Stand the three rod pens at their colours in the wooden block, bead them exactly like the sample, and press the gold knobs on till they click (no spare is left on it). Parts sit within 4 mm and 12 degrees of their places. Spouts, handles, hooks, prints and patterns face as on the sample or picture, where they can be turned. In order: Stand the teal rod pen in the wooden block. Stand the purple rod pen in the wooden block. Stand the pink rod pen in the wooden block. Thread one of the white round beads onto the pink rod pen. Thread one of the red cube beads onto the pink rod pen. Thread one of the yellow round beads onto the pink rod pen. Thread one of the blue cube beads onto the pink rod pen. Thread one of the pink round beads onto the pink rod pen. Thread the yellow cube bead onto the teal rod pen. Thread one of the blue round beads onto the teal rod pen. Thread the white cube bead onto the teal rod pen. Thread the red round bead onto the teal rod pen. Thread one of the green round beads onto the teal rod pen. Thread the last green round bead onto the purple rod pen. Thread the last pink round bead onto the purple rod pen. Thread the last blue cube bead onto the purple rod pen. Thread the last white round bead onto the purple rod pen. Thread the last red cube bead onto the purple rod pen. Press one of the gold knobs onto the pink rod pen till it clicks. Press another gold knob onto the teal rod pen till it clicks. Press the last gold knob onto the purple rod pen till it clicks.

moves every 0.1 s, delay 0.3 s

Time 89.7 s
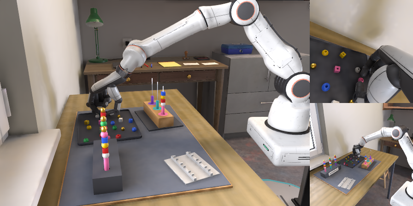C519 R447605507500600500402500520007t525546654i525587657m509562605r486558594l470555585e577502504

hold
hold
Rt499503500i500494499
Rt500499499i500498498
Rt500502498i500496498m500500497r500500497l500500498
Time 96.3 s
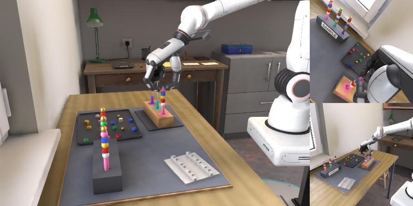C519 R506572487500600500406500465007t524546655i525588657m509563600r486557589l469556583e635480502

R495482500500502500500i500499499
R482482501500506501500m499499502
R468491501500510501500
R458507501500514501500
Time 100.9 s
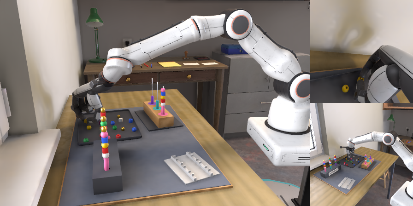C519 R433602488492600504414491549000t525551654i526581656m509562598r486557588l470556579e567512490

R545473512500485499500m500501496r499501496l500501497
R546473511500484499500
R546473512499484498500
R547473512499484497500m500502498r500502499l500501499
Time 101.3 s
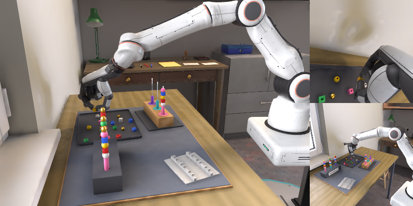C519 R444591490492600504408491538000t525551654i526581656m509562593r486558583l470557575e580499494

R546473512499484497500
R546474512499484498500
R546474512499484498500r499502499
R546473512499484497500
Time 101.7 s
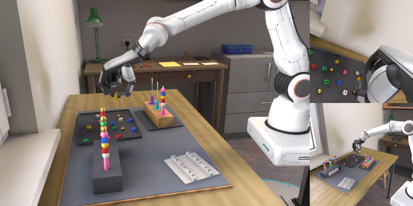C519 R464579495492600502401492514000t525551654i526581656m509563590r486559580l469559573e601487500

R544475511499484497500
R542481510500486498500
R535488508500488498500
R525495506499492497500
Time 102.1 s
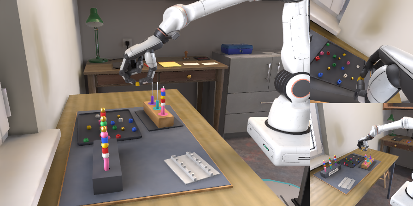C519 R484568500493600500401493491000t525551654i526581656m509564589r485561580l469559572e621481502

R514499504499495497500
hold
hold
hold
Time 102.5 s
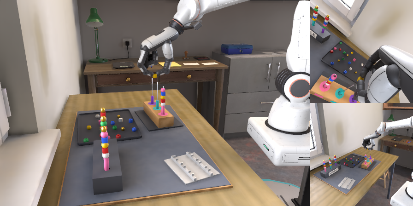C519 R499562503494600499404494473000t525551654i526581656m509564589r485561579l469559572e634480502

hold
R502503499
R503507497
R502508497
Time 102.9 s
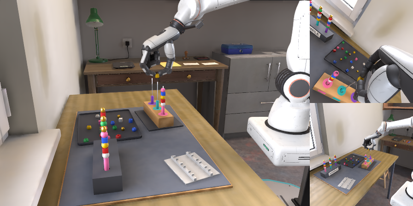C519 R501563504496600499404496472000t525551654i526581656m509564589r485561579l469559572e633480502

R501507498
R501506500
R501506500
R501509501
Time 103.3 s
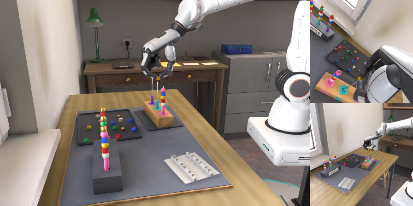C519 R501565503496600499404496472000t525551654i526581656m509564589r485561579l469559572e634480502

R500513501
R500518501
R500521500
R501520500
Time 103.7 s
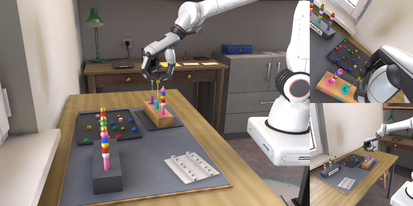C519 R501568502496600499404496471000t525551654i526581656m509564589r485561579l469559572e633480502

R501514500
R501507500
hold
hold
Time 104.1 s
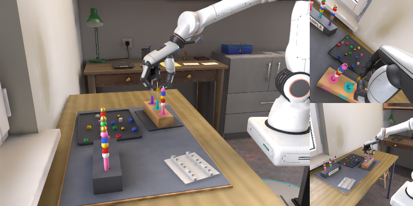C519 R501577502496600499404496472000t525551654i526581656m509564589r485561579l469559572e630480502

Rt501505498i501495498
R500500501t500502499i500498499
Rt500499500i500501500
R500499500
R501497500t500498500i500502500
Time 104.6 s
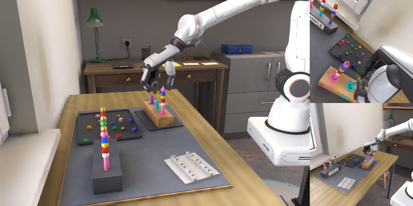C519 R501579502496600499404496472000t525551654i526581656m509564589r485561579l469559572e630480502

R501495500t500497500i500502500
R501489500t500497500i499503500
R501480500i499503500m500499503r500499502l500499502
R500468500m500498509r501496505l501497504
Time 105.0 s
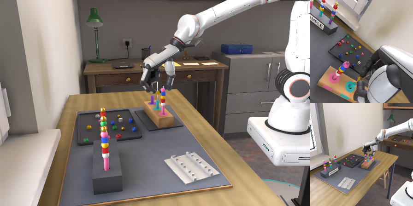C519 R501579502496600499404496472003t524550654i526583657m509564589r485561579l469559572e630480502

R496463499i500501500m500497510r500497509l500499506
R479475493500501499500m500498511r500499506l501499505
R462494487m500500508r500500503l501499503
R455515484500502499500r500500503l500500502
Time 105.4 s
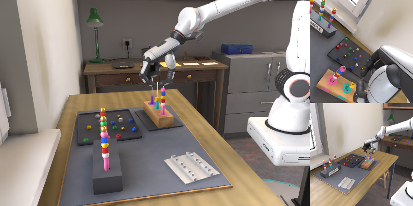C519 R501570502496600499404496472007t524547654i525586657m509563592r486559582l469558574e632480502

R458527485500502499500m499501503l500500502
R462535486500502500500r500500503l500500502
R464538487500502501500r500500503l501500502
R465540488500502501500m500500501r500500503l501500502
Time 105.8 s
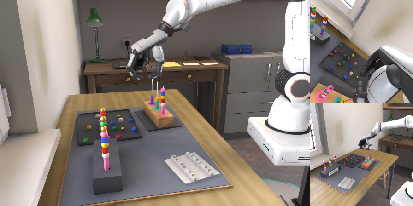C519 R487566498498600499404497473006t524546654i525587657m509562604r486558588l469557579e620481503

R466539488l501500502
R468536489500501501500r500499502
R473531490500502501500l500499501
R481522492l500499501
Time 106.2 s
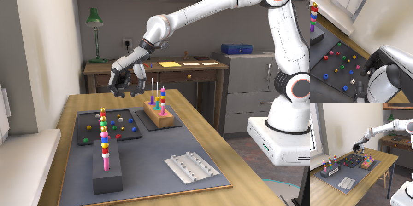C519 R471582492500600500403500476006t524546654i525587657m509562605r486558592l469557582e601487503

R487515495500501501500
R494507498
hold
hold
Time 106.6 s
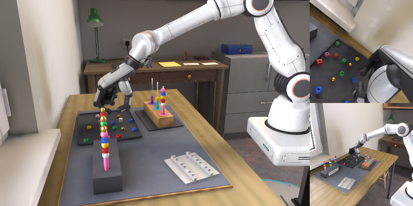C519 R459596488501600500403501478006t524547654i525587657m509562605r486557594l469556584e587494501

hold
R502504499
R503508497
R502510497
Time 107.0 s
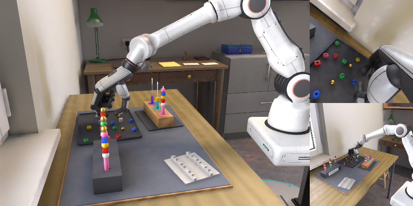C519 R457598487500600500402500478006t524546654i525587657m509562605r486557594l469556584e585496501

R501510498
R502510499
R501508500
R501504500
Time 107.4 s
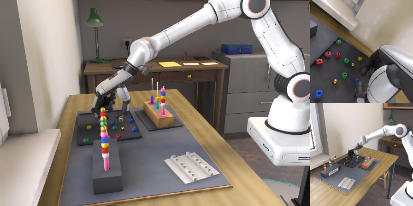C519 R458601486500600500402500478006t524546654i525587657m509562605r486557594l469556584e584496501

R501501501
hold
R500499501
hold
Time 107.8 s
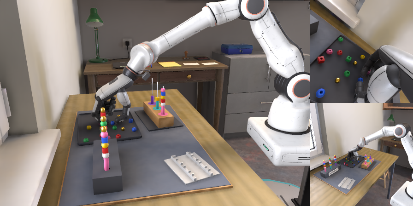C519 R458605486500600500402500478006t524546654i525587657m509562605r486557594l469556584e583497501

hold
R501499500t500503500i500497500
Rt500505500i500495500
hold
Rt500503500i501494499
Rt500503500i501494499
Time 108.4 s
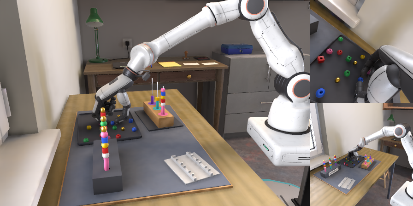C519 R458605486500600500402500478004t524548654i525586657m509562605r486557594l469556584e583497501

Rt500500499i500498499r500500499l501500500
Rt501503498i501497498m500500497r500501497l501500498
Rt501505496i501495496m500499495r500500496l501501496
R501498500t501506497i501495497r500500496
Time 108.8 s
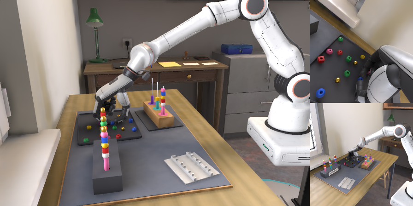C519 R458605486500600500402500478000t524551655i526581657m509562605r486557594l469556584e583497501

R501490500t501507497i500494498m500500495r500500496l501501496
R502481501m500500495r500500496l501501497
R506474503500498500500r500500496l501501497
R513471505500496500500m500500496r500501496l500501497
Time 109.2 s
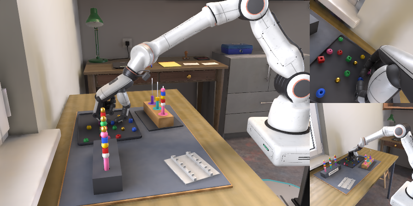C519 R458604486500600500402500478000t524550654i526581656m509561601r486557590l470557580e583497501

R521468509500495500500m500500496r500501496l500500497
R528464512500493500500m500500496r500501496l500501497
R532463514500492500500m500501496r499501496l500501497
R532463513500492499500
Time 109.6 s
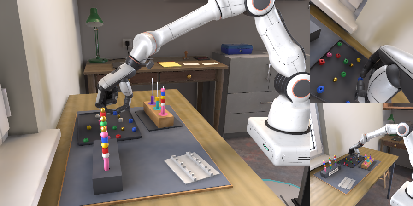C519 R462593487500600500403500474000t524550655i526581657m509561595r486557585l470558576e588493501

R532463514500492498500m500502498r499502498l500501498
R533463514500491498500
R536467516500491499500
R539473516500491499500t502508497m500501499r500502499
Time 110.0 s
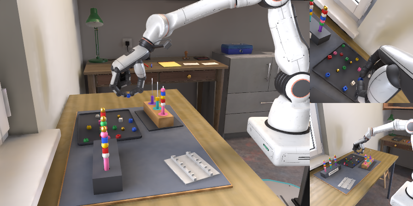C519 R475577493499600500407499464000t524550655i526581657m509562590r486558581l469559573e603486503

R537482515499492498500
R534489514500493498500
R526495512500495498500
R517498508500497498500
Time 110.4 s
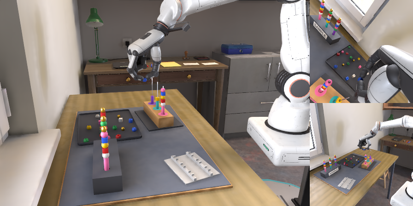C519 R491564499498600500413498452001t524550655i526581657m509564589r486560580l469560572e617482504

R508501503
R503501501t502506497i501496498
Rt501504498i500498499
Rm500499502r500500501l501499502
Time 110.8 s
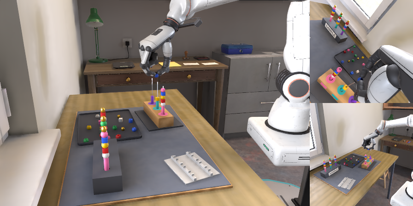C519 R500562503499600500416499446001t524550655i526581657m509564589r486561579l469560572e625481504

Rm500499503r500499502
R502503499m500499504r500499503l501499503
R502507497
R502508498
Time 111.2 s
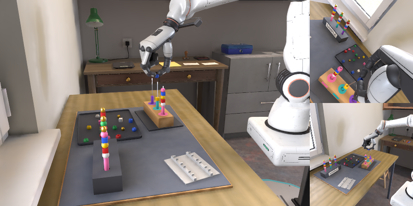C519 R500562503500600500416500446001t524551655i526581657m509563590r486561580l469559573e625481504

R501507499
R501506500
R501506500
R501507500
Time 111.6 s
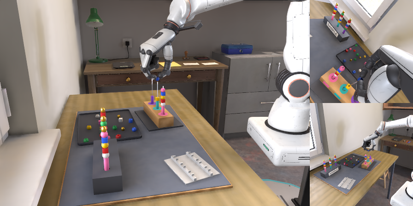C519 R501565503500600500416500446000t525551655i526582657m509563593r486560583l470558575e625481504

R501510500
R500515500
R500520501
R501522501
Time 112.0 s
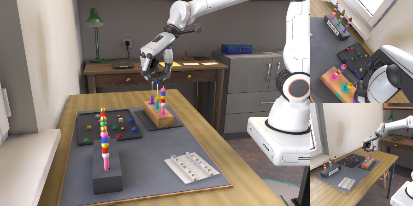C519 R501569502500600500416500446000t525551655i526582657m509563593r486560583l470558575e625481504

R501521501
R501517500
R501511500
R501506500
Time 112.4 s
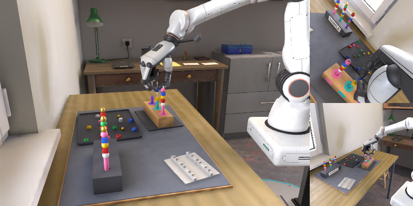C519 R501578503500600500416500446000t525551655i526582657m509563593r486560583l470558575e622481504

hold
hold
hold
hold
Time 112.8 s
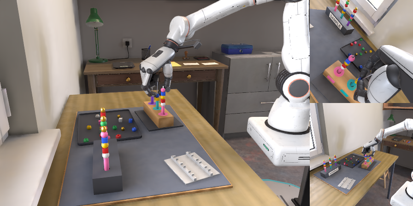C519 R501582502500600500416500446000t525551655i526582657m509563593r486560583l470558575e621481505

hold
hold
Rt501502499i500498500
R500500500t500501500i500499500
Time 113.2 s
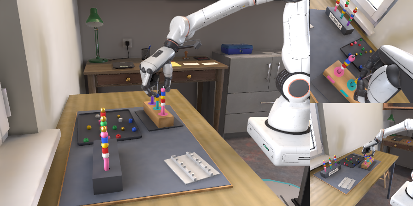C519 R501582502500600500416500446000t525551655i526582657m509563593r486560583l470558575e621481505

Rt500499500i500501500
R501499500t500498500i500502500
R501498501t500497500i500503500
R501496501t500496500i499505500m500500502r500499502l500499502
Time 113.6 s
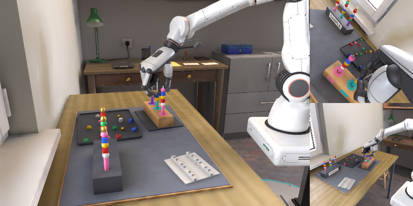C519 R501582502500600500416500446000t525551655i525582657m509563593r486560583l470558575e621481505

R500490500m500499507r500498506
R501482500t500499500i500502499m500500508r500498506l500499502
R501471500m500499507r500499507l500499502
R500464500500499500500m500499505r500499504l500500502
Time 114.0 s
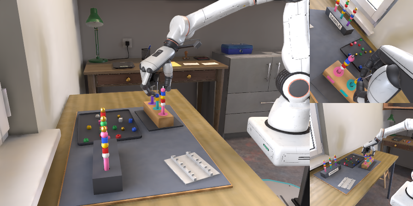C519 R501581503500600500416500446006t524547655i525586657m509563594r486559584l469558576e621481505

R493467498500496500500m500500503r500500503l500500502
R485476496500493499500m500501503r500500502l501500502
R475490494500488499500l501500502
R469503493500485500500l500500502
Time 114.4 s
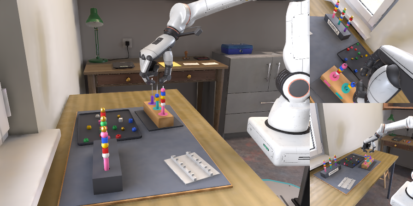C519 R500568502499600500416499445006t524547655i525587657m509561603r486557592l469557579e624481504

R470516493499483500500r500500501l500500502
R474523494499483500500l500500502
R476528495499483500500l501500502
R477530494500483501500
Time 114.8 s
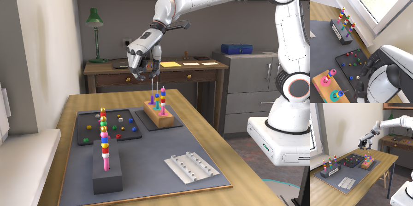C519 R489566500500600501428501430007t524547655i525587656m509562605r486557593l469557581e612483506

R477530494500484501500l501499501
R478529495499484501500l500499501
R478530495499484501500l500499501
R478529494500484500500
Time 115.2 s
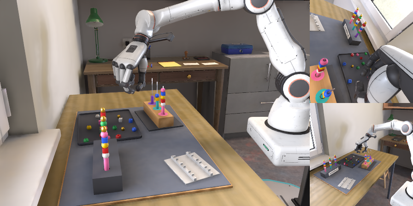C519 R478578497500600501450501414007t524547655i525587656m509562605r486557594l470557583e592492510

R481525495500485500500
R484522496499488501500
R488516498499492501500
R493509499500495500500
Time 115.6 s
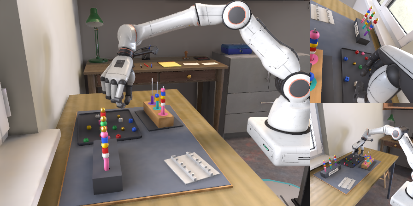C519 R468591494501600501473501404007t524547655i525587656m509562605r486557594l470556584e574505512

R497503499500497500500
hold
hold
hold
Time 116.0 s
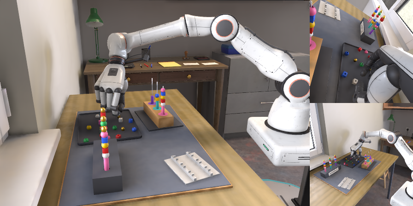C519 R463598493501600500485500401007t524547655i525587656m509562605r486557594l470556584e564516513

R503503500
R504507500
R504510499
R503511499500499501500
R502510500
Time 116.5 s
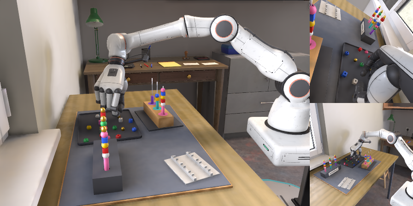C519 R463598493500600500485500401007t524547655i525587656m509562605r486557594l470556584e564517512

R501507501
R501504501
R501502500
hold
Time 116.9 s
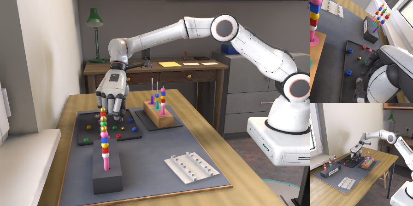C519 R464603493500600500486500401007t524547655i525587656m509562605r486557594l470556584e564516512

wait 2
Rt500505500i500495500
hold
Ri500495500
Rt500499500i500498500
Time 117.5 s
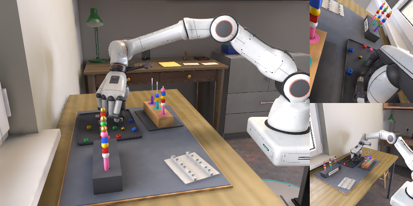C519 R464605493500600500486500401007t524547655i525587656m509562605r486557594l470556584e564517512

Rt500500499i500498499m500500499r500500499
Rt501503497i501496497m500500496r500500496l501501497
Rt501506497i501494497m500499495l501501496
Rm500500495r500500496
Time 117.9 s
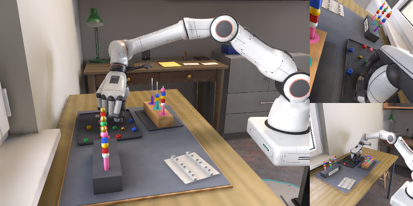C519 R464605493500600500486500401001t524550655i525583657m509562605r486557594l470556584e564517512

R501494500m500500495r500500496l501501496
R501485500t500506498i501495498m500500496r500500496
R503478501500502500500m500500496r500500496l500501497
R506475502500506500500i501494498m500500496r499501496l500501497
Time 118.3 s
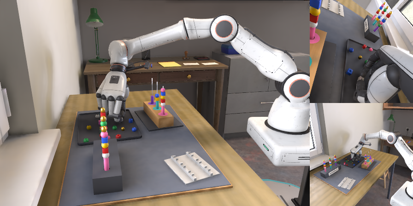C519 R464605493500600500486500401000t525551654i526582656m509562600r486557590l470557581e564517513

R511475503500510500500
R515475504500514500500m500500496r500501496l500501497
R517476505500517500500
R518476506500517500500i501494497m500501497r500501497l500501497
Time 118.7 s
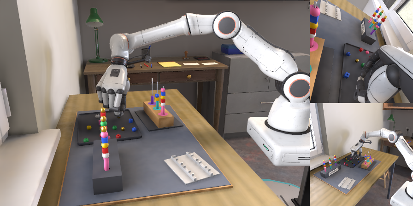C519 R465597493500600500482500402000t524551654i526582656m509562595r486558585l470558577e567513512

R518475505500517500500
R517476505500517500500m500502498r499502498
R518476505500517500500
R518476505500517500500
